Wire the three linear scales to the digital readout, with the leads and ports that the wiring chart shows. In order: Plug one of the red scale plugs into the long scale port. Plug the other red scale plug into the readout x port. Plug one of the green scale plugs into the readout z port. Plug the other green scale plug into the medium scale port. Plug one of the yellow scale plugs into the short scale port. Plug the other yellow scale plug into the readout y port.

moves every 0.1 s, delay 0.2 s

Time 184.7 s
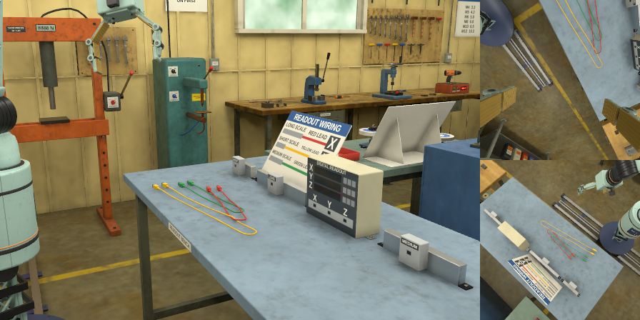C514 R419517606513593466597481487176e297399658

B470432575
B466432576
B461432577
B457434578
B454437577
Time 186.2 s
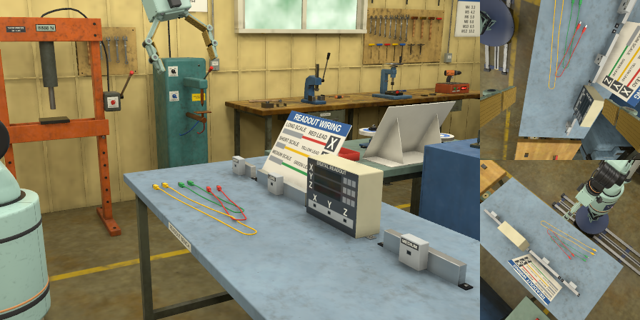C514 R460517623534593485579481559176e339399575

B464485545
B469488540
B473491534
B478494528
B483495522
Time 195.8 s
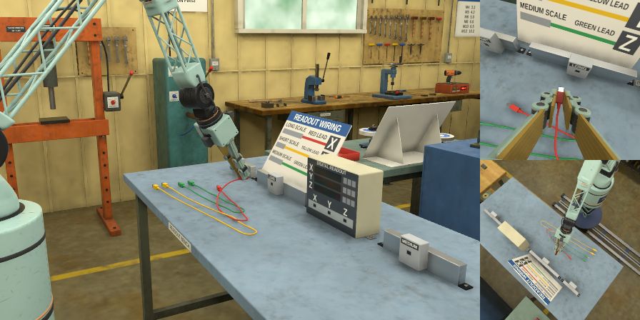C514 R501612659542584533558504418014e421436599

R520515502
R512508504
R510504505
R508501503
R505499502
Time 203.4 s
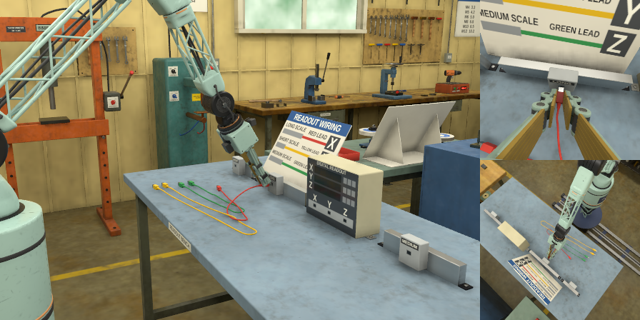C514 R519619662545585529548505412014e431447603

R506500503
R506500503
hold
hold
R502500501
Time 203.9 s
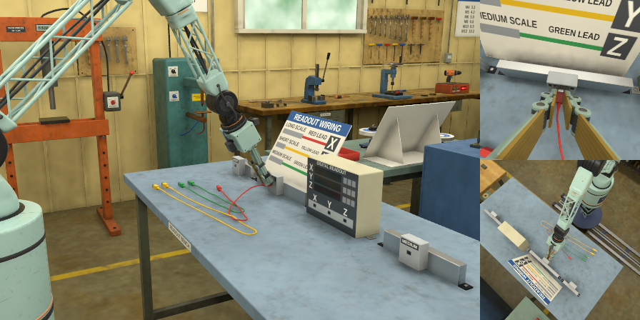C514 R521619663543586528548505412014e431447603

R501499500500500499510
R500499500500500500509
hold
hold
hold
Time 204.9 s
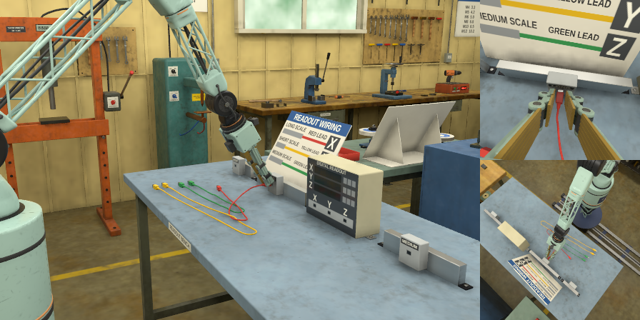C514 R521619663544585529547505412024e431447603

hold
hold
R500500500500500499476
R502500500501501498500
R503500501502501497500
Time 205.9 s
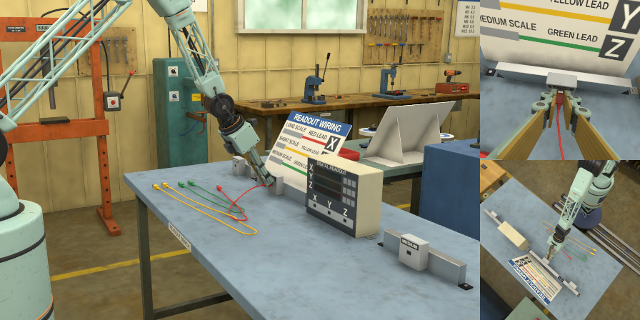C514 R522619663547583529546504411015e431448604

hold
R505502503
R504501502
hold
hold
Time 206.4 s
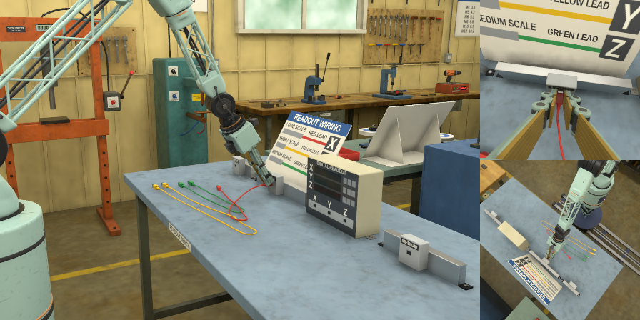C514 R522619664547584528546504411014e431448604

R500501500
R496501498
R492501496500500499500
R489500494
R488499493
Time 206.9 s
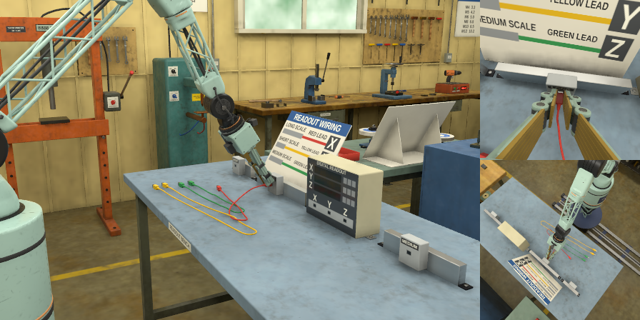C514 R522619664548583529546504411014e431448604

R489500494
R490501495
R491500496
R494500497
hold
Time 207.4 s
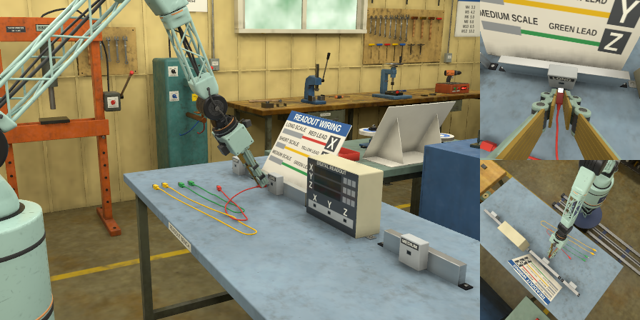C514 R516619661548583529546504411014e429446604

hold
hold
hold
R502500501
R504499502499500501500
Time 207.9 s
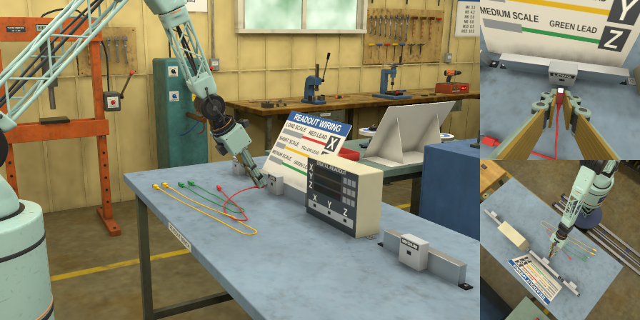C514 R515619660548583529546504411014e429445604

R505499503499500502500
R505499503499501502500
R505499503499501501500
R505500503499500501500
R505500503
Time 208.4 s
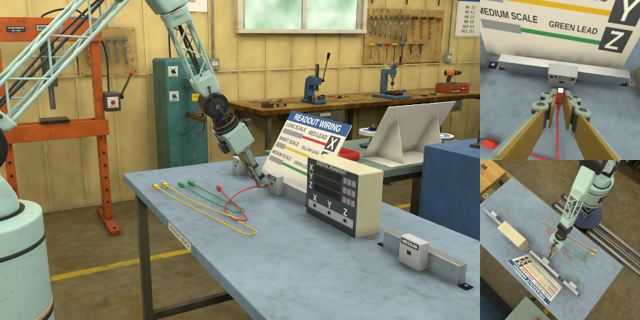C514 R516619661546584528546504411014e429446604

R506499503
R506499503
R505500503
R505500503
R505500503
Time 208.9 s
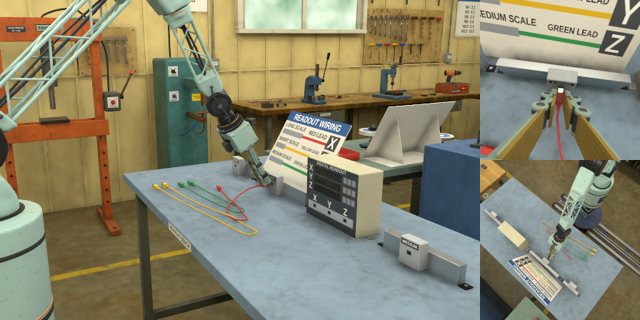C514 R519619662545585527545504411014e430447604

R506499503
hold
hold
hold
R501500501
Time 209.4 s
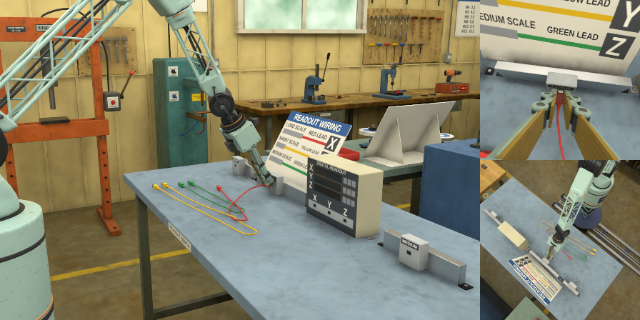C514 R521619664545585527546504411015e431448604

R500500500500500499510
R500500500500500499509
hold
hold
hold
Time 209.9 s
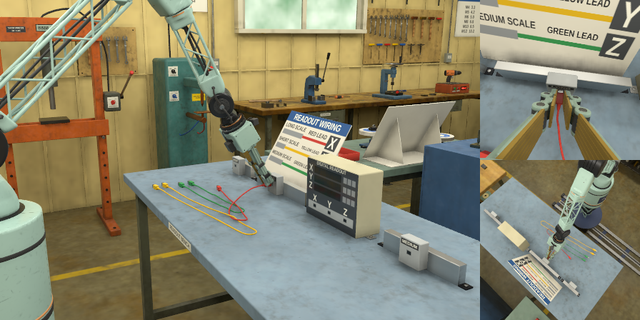C514 R522619664546585526546503411016e431448605

R497501499498500500500
R495502498497501500500
R495502499
hold
hold
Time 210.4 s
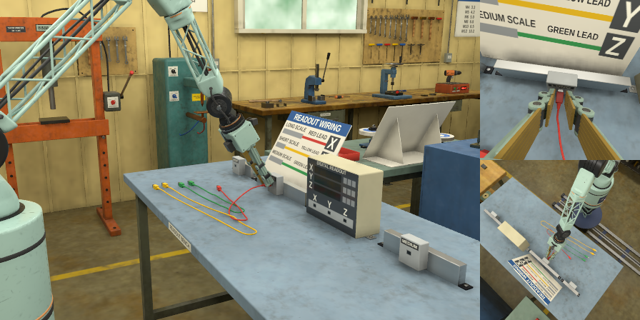C514 R521619663546585525545502411024e430447605

R500500499
R500500499500500500476
hold
hold
hold
hold
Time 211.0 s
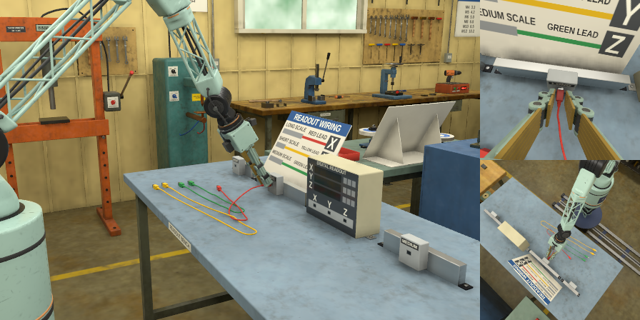C514 R520619663546585524545501411023e430447606

hold
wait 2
R501500501
R502499502499501500500
R504499503
R506500504
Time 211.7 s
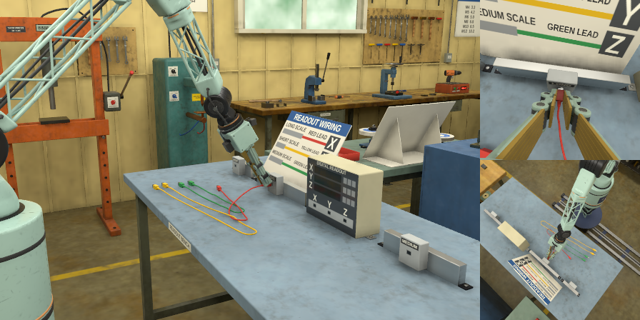C514 R520619663546586524545501411014e430448606

R508500504
R509500505
R510499505
R507500504
R506500503
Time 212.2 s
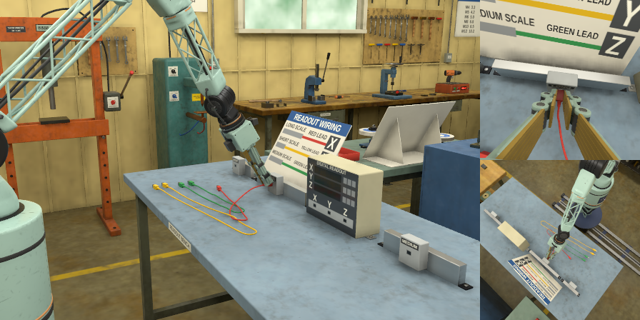C514 R521620664546586523544500410014e430448606

R504500502
R503499502
hold
hold
R502499501
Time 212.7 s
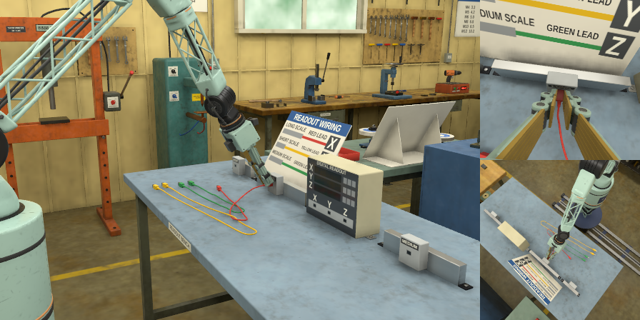C514 R521620664546586523544500410014e430448607

R501499500500500499510
R500499500500500499509
hold
hold
R500500500
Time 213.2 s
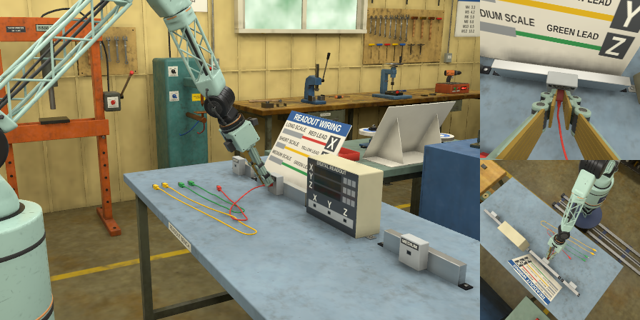C514 R521620664546586523544500410018e430448607

hold
R500499500
R497494499
R494487497500500500496
R489481496500499499500
R486479497500497498500
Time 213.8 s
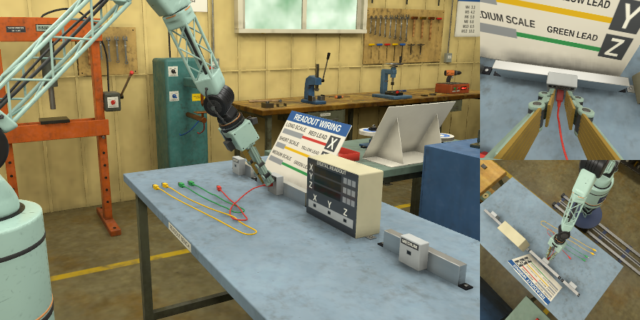C514 R521618664547585523544500410024e429447606

R481479500497491495500
R477482501493485493500
R476487504490480491500
R477491504490478491500
R476495505490477491500
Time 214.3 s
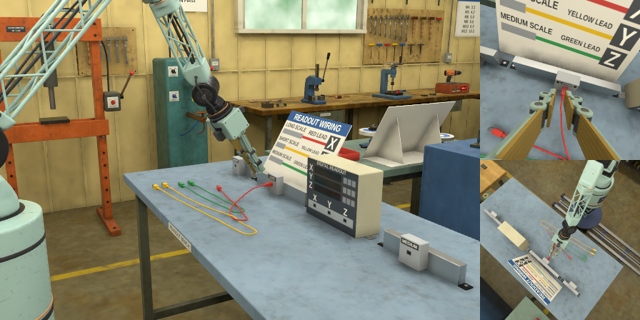C514 R512607663550583525557491418020e420439603

R475496507491476491500
R474498509493475492500
R475500509494475493500
R474501509496475494500
R474503511497475495500
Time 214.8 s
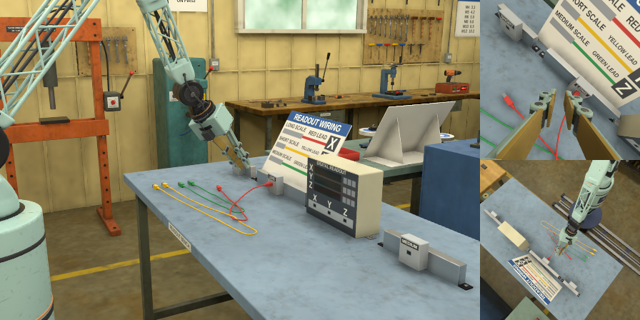C514 R499605666551579534582468452020e414434603

R475505510498475496500
R475506511499475497500
R475508510500474498500
R476510510500474499500
R478512509501475500500
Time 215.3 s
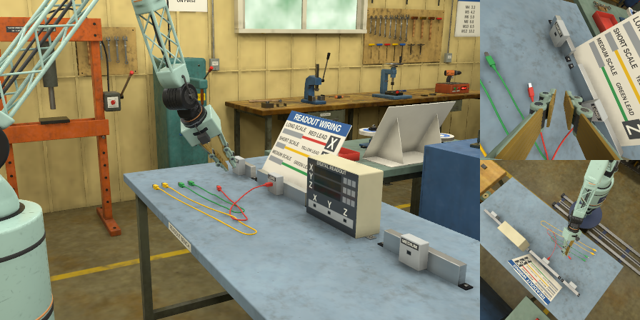C514 R486607672541577550590457492020e414433601

R480515509501477501500
R483517507501482502500
R489517505500489502500
R494514502500495502500
R498508501500499502500
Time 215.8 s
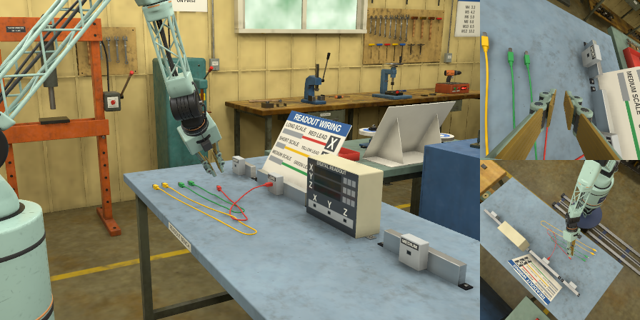C514 R475613676521576561586456525020e422438600

hold
hold
hold
R500510499
R500519500501500501500
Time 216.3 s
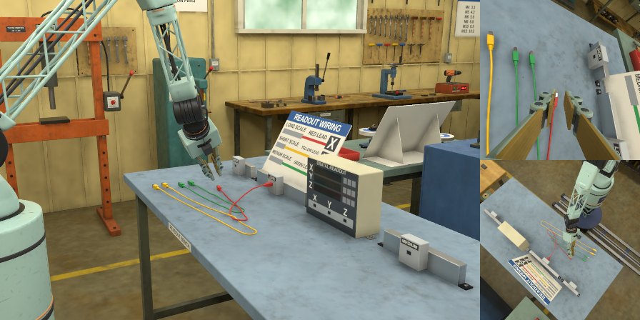C514 R474616677519577561586457527020e425441601

R500523500
R500519500
R500514499
R501511500
R503505501
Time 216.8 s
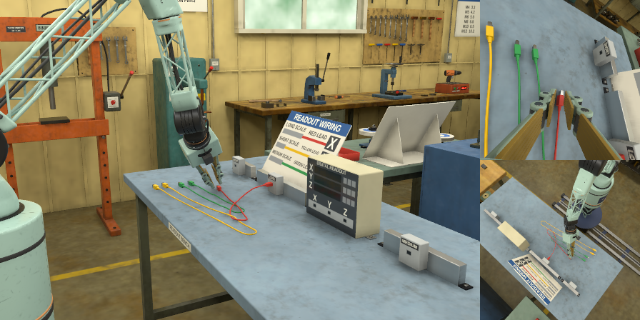C514 R474625676518576562587458527020e430447604

R505501502
R508502503
R507503503500500500497
R506503502
R503502501500500501500
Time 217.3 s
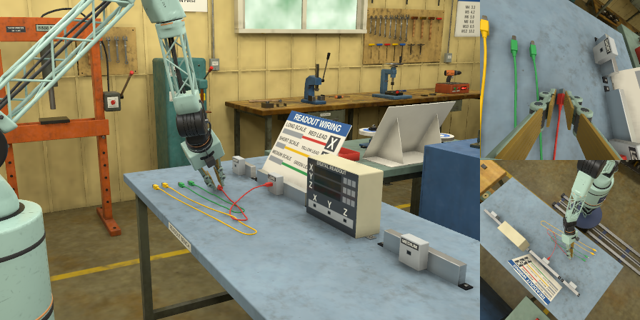C514 R477626677518576562587458527020e432449605

R502501501498500505500
R502501501497500510500
R504499501496500512500
R505499501496500512500
R504499501496500512500
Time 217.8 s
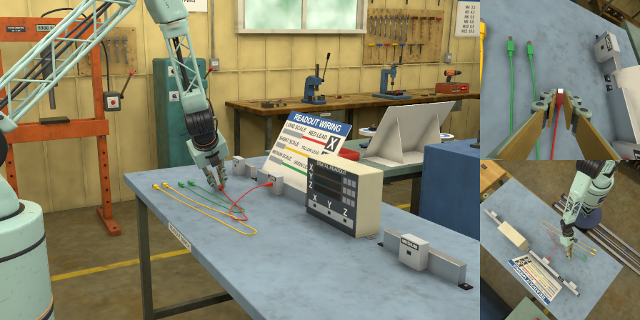C514 R478627678511579560590466528017e434450604

R504500501496500512500
R504500501496500513500
R505501500496500514500
R506503498496500514500
R505503496497500510500
